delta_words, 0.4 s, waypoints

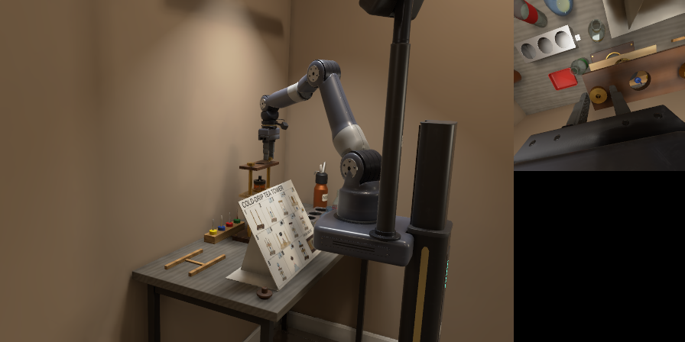R 58 283 1877, 1 100 -1, -47 0 -88, 39. Base. Camera 614, 0 18 98, 100 -3 0

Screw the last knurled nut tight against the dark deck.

R right 1 tipnear 1 ccw 55 tipleft 1 B500500500
